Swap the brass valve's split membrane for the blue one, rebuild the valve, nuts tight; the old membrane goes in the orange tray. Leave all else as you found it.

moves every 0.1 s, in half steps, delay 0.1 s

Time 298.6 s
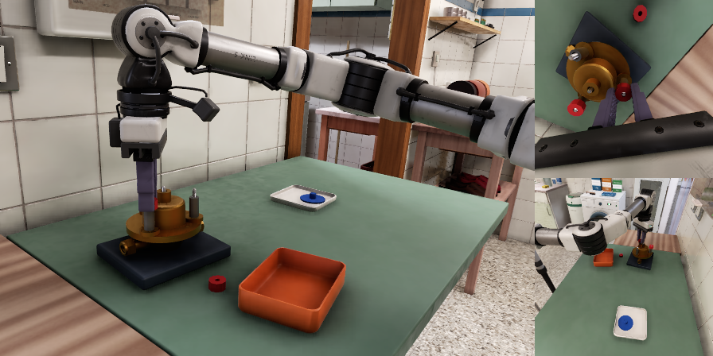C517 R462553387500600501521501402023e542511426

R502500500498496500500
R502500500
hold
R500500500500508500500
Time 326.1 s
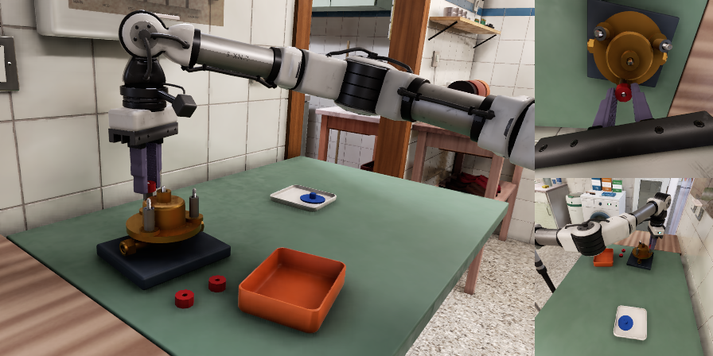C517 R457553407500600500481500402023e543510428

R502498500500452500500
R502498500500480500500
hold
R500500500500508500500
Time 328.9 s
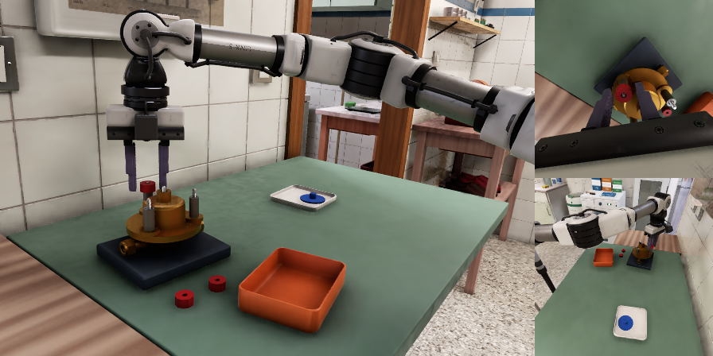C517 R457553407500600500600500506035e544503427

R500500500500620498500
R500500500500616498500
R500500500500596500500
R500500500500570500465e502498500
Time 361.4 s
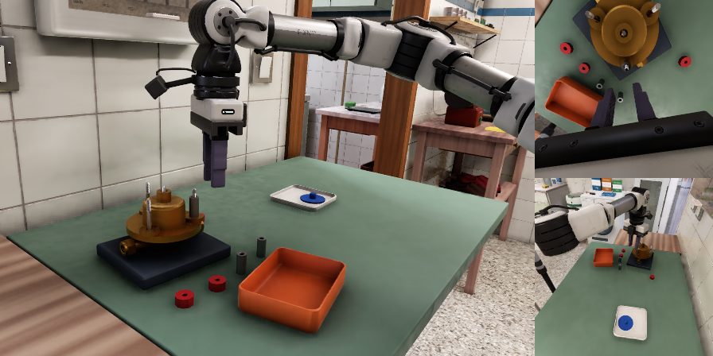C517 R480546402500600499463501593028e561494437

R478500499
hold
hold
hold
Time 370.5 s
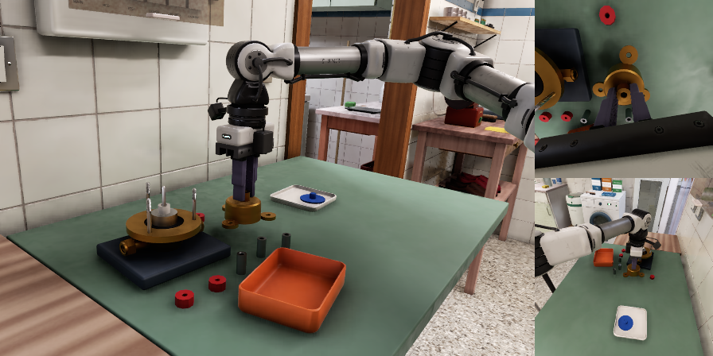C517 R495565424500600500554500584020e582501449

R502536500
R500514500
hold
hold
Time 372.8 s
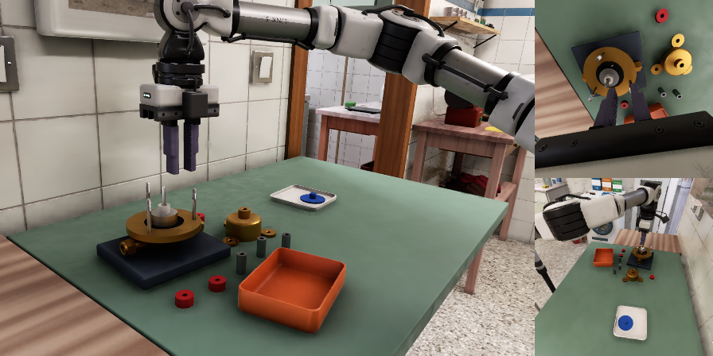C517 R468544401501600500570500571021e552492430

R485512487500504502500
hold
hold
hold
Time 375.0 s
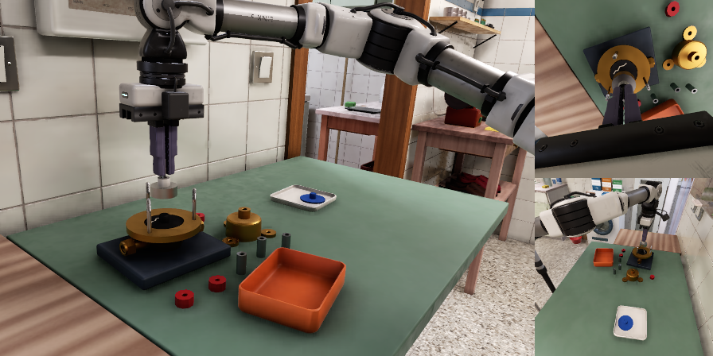C517 R466540399500600500575500566005e552490428

R549518591500508500500e559512552
R551536595500508500500
R549548593500508498500
R549550591500508498500
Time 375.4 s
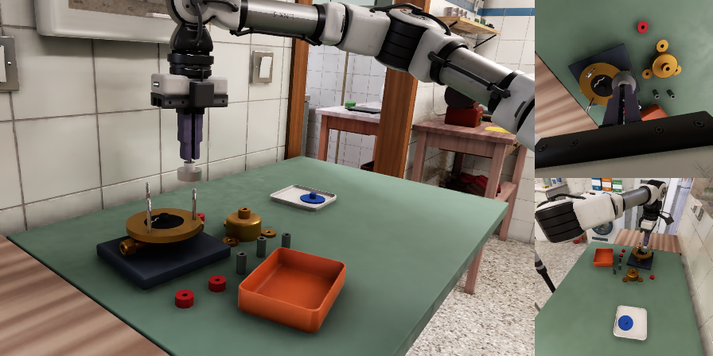C517 R475543417500600500579500562005e564493439

R549554589500508500500
R549558589500508500500
R547562585500508500500
R543564581500508500500
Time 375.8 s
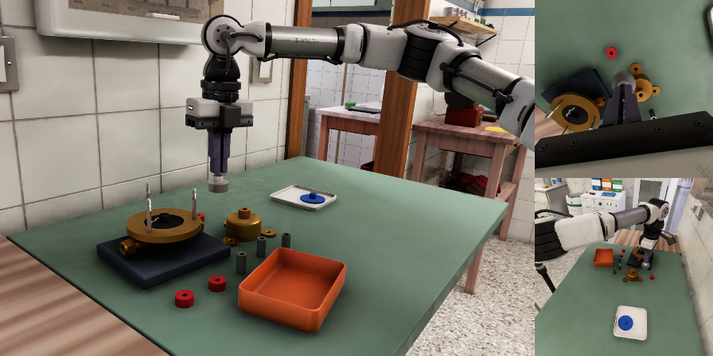C517 R485555435500600500582500557005e576498446

R536566568500508500500
R529564552500508500500
R516552527
R505534510
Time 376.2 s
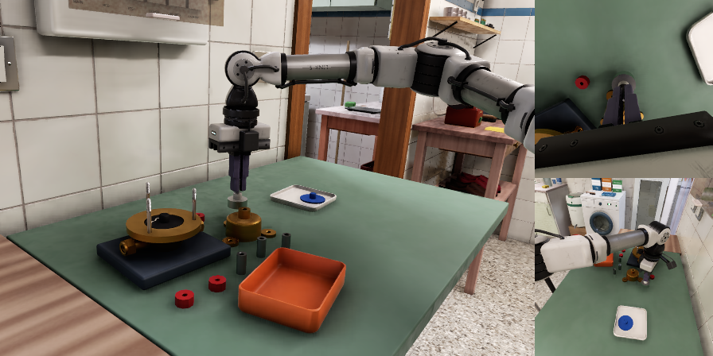C517 R492568448500600499585500553005e582504450

R500516500
hold
hold
R500504500500500500517
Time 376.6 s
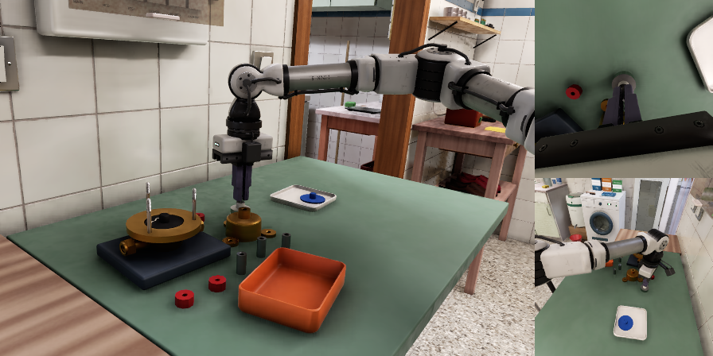C517 R492570448500600500585500553005e582505450

hold
hold
hold
hold
hold
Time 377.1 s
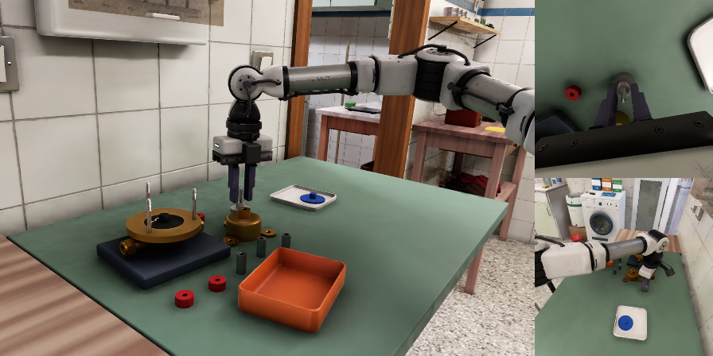C517 R492571448500600500585500553022e582505450

R498482500500502500500
R498450500500504500500
R491426485500506500507
R478422459500508500500
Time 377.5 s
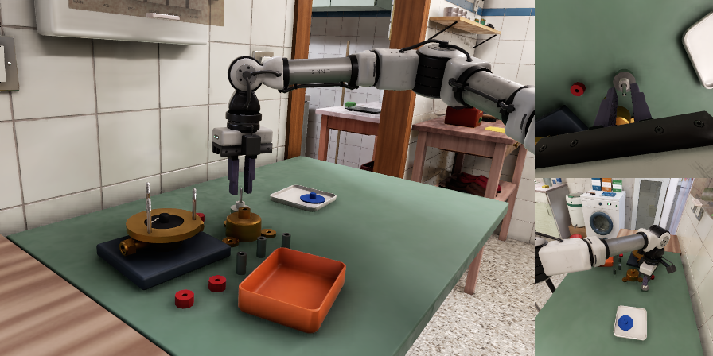C517 R492563447500600500586500550022e582501449

R464434432500508500500
R455448417500510500500
R451460411500510500500
R451464407500510500500
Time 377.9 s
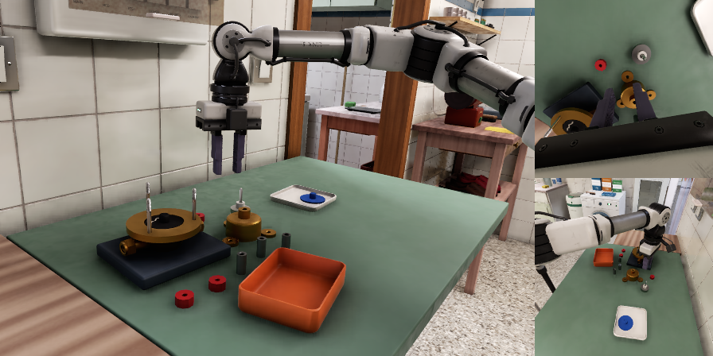C517 R483551432500600500589500545029e573494443

R449470407500508500500
R449474407500510500500
R449480405498510500500
R449484405500510500500
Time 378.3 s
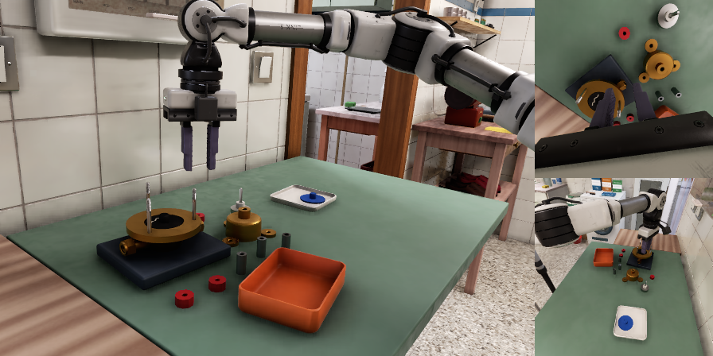C517 R473546413500600500592500539029e560491436

R453496415500508500500
R464512432500508500500
R479520457500508500500
R489512481
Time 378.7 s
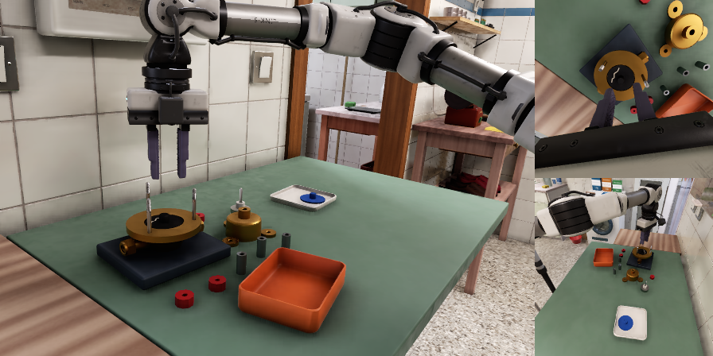C517 R466547399500600500594500533029e551491428

hold
hold
hold
R500522498
R500544498
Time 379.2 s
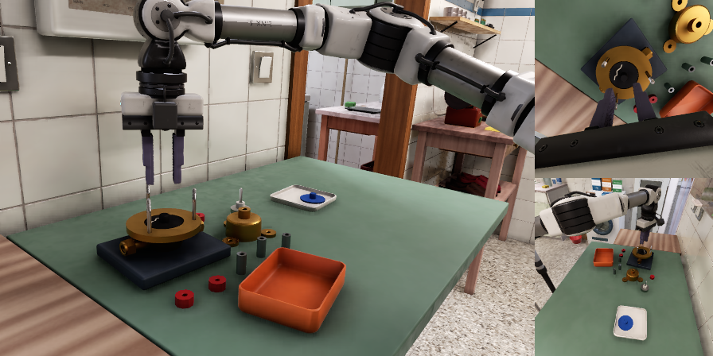C517 R465547398500600500595500532029e550492428

R502560498
R502558500
R500548500
R500538500500500500483
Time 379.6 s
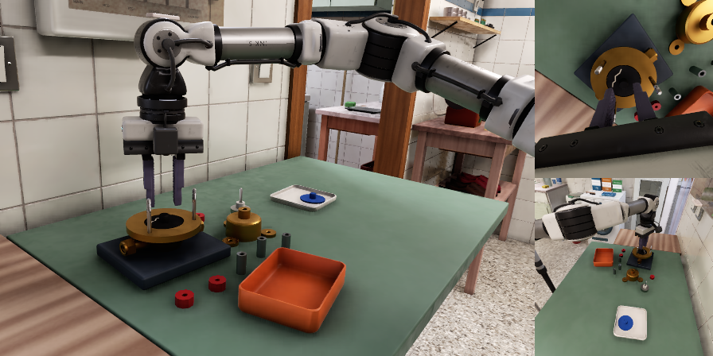C517 R465559398500600500595500533029e549497430

R500524500
R500512500
R500504500
hold
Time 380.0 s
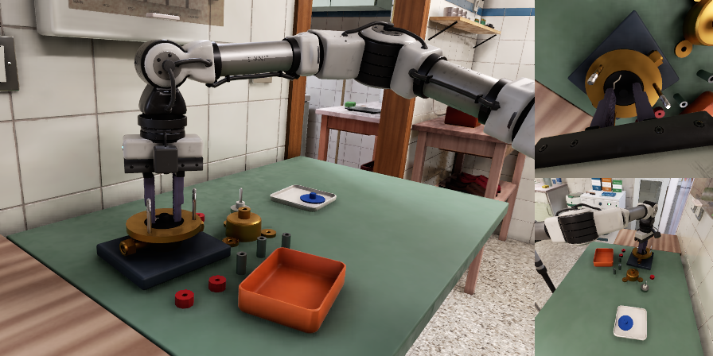C517 R465563398500600500595500533016e549498430

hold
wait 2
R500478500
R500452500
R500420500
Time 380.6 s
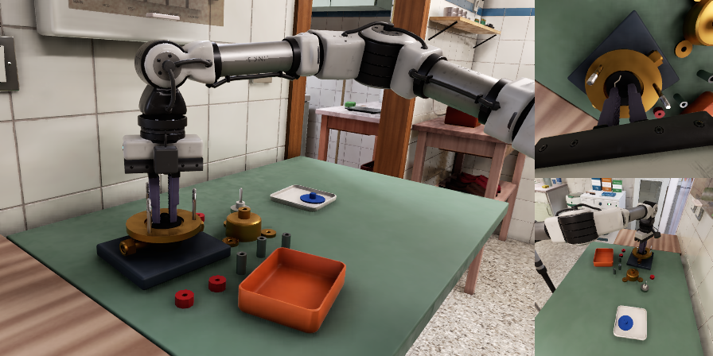C517 R465560398500600500594500533014e550496430

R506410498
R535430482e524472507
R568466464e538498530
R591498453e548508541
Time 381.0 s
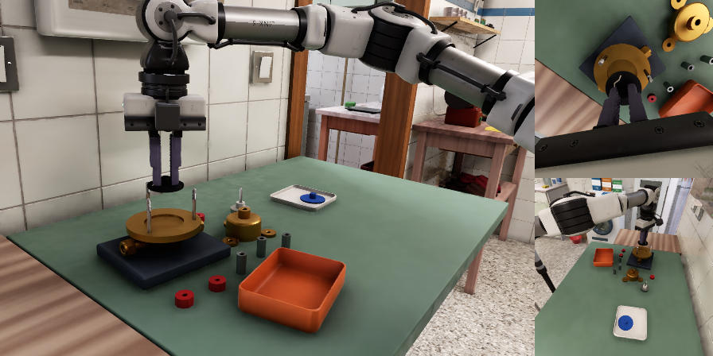C517 R470546396500600500595500533015e554491431

R597514450498500500500
R599528448
R599534448498500498500
R597540450
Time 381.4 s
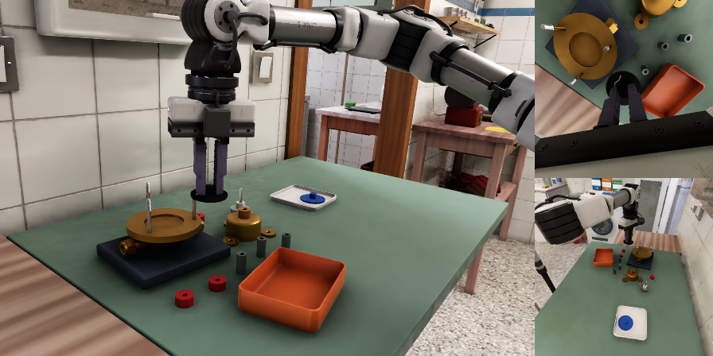C517 R489549386499600500594501533014e564491438

R595542449
R593548451
R589552453e521512515
R570552464
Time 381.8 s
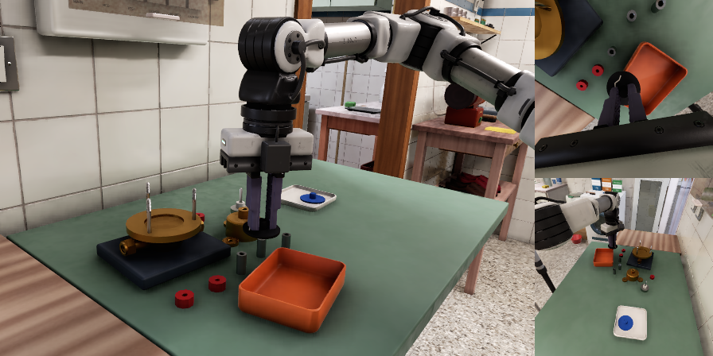C517 R507558376499600500595500533013e570491441

R548548475
R525530487
R510512495
hold
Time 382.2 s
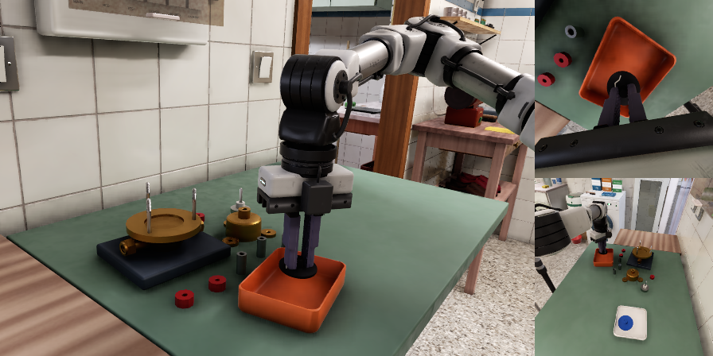C517 R516566372500600500595500533013e571493442

R500500500
hold
R500512500
R500532500
R500544500
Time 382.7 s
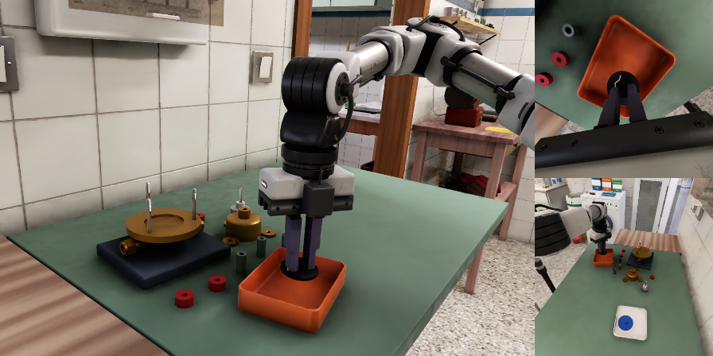C517 R516567372500600500595500533013e570494442

R498540500
R500532500
R500524500
R500516500
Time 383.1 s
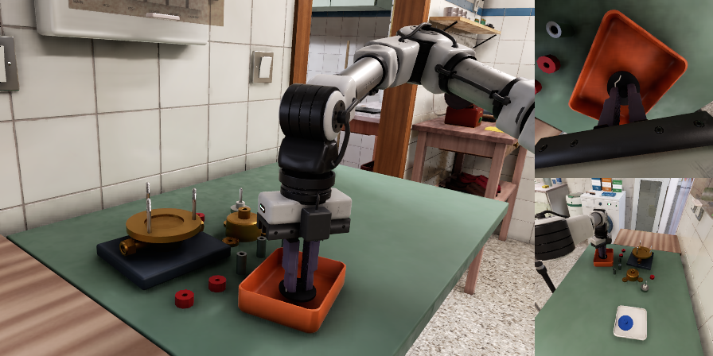C517 R516575372500600500595500533013e568497442

R500508500
hold
hold
R500500500500500500515
hold
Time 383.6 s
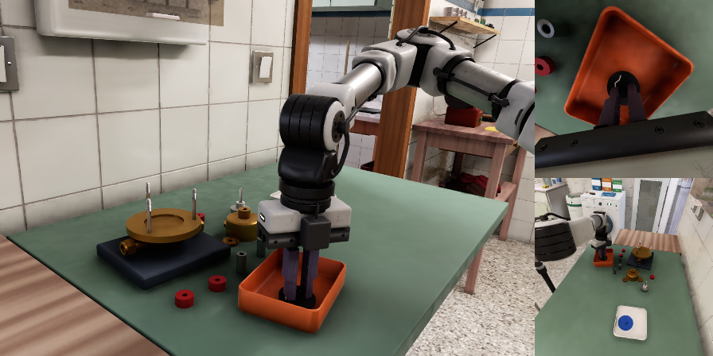C517 R516577372500600500595500533013e568498442

hold
hold
hold
hold
R500494500
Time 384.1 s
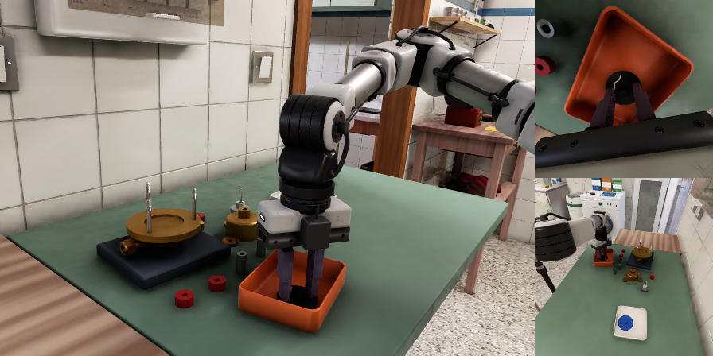C517 R516577371500600500595500533028e568498442

R498466500
R500438508
R506434538
R512452575e576492529
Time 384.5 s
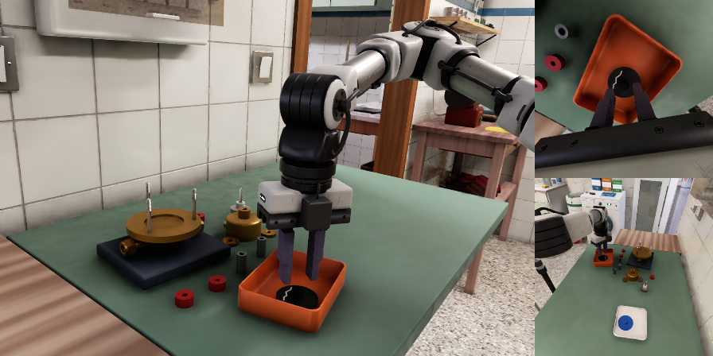C517 R516567374500600500594500533028e573493443

R514472599e592506535
R518484607e592512531
R518492609
R518494609
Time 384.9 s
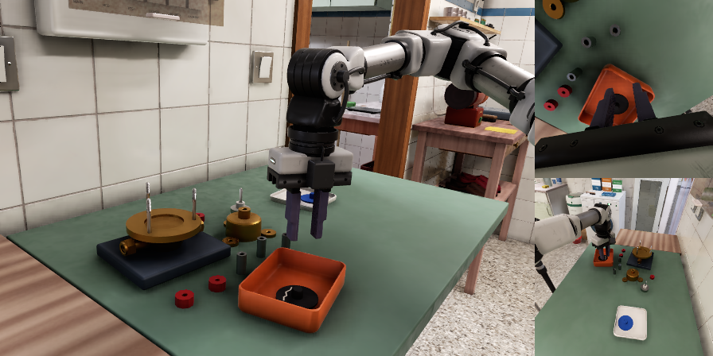C517 R520563395500600500595500533028e591495449

R516498609
R518498609
R518500609
R518502609
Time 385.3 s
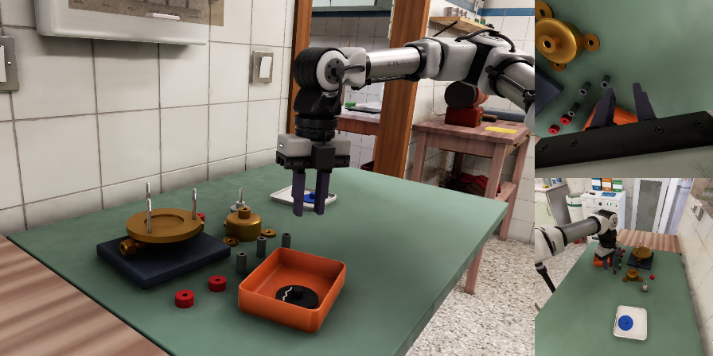C517 R523562417500600500595500533028e606498451

R516504609
R518506609
R518506609e540522502
R518508609
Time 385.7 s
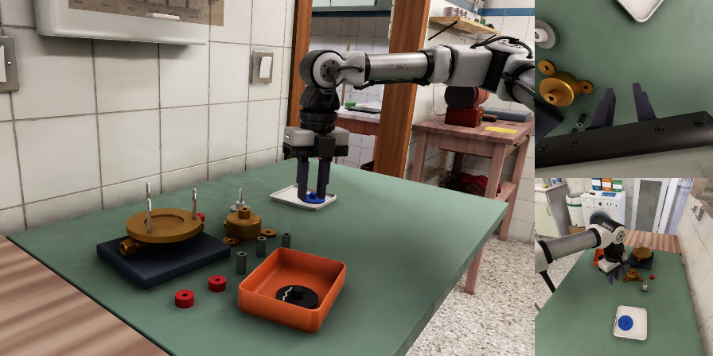C517 R527563439501600499595500533028e616501452

R516510609
R516512609
R518514607
R518518603502500502500
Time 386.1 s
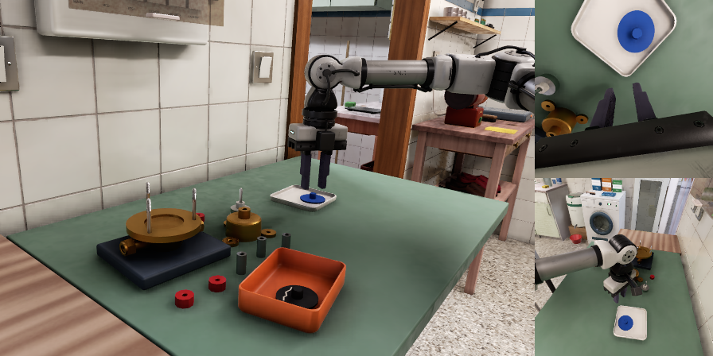C517 R530565461501600499595500533028e620505452

R515524587
R508528563
R504520534
hold
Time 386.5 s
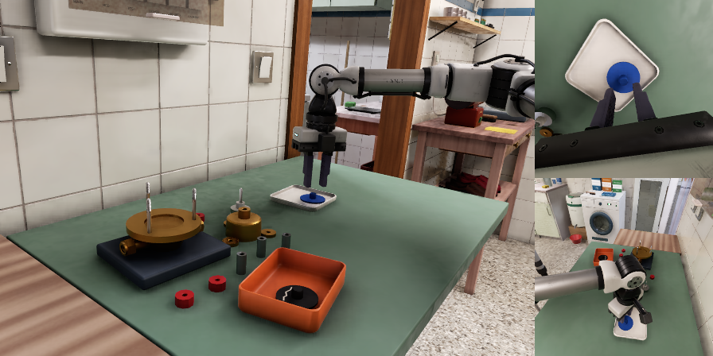C517 R533570474500600499594500533028e620508453

hold
hold
hold
R496514498
R496528498
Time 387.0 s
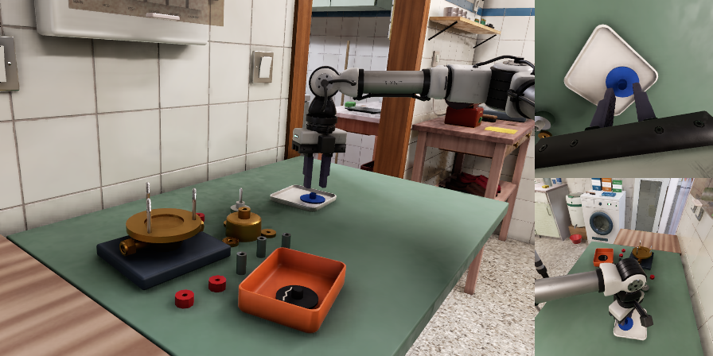C517 R533570475500600500595500533028e620509453

R496534498
R498526500500500500484
R500516500
R500510500
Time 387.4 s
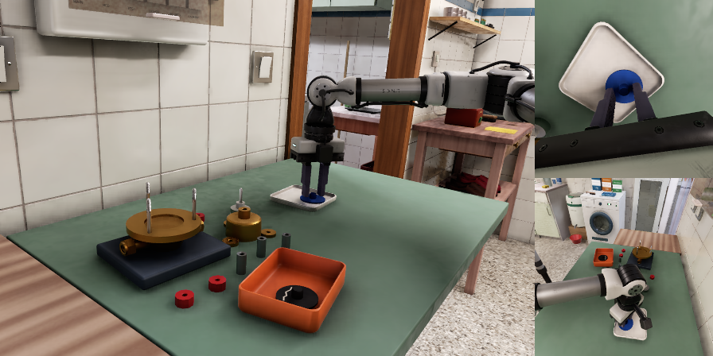C517 R532576474500600500595500533028e620511453

hold
hold
hold
hold
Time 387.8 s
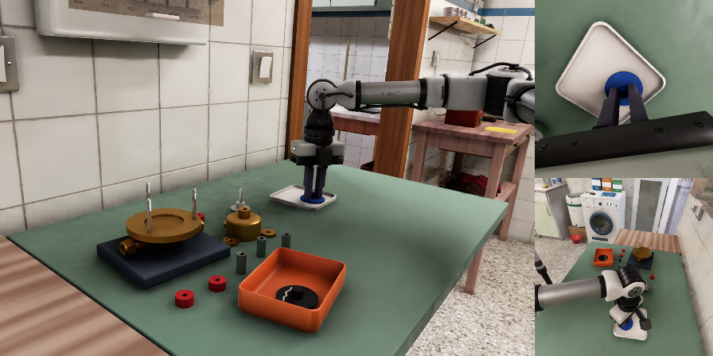C517 R532577474500600500595500533014e620511453

hold
R500476500
R496450496
R479428477
R457426451
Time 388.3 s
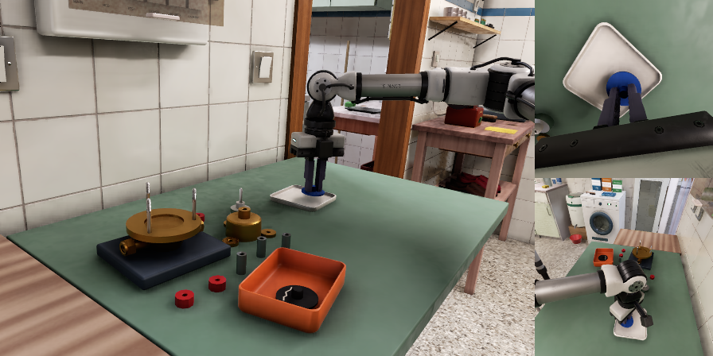C517 R531568473500600500595500533014e619507453

R440432432
R434440424
R432446422
R430450422
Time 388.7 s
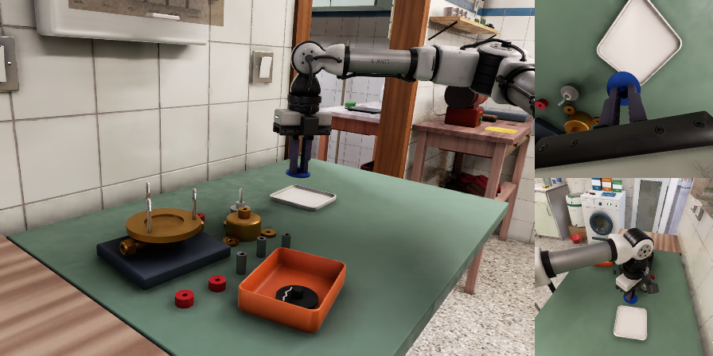C517 R518556458500600500594500533013e608500452

R429454420e428480492
R429456420
R429460418
R429462418
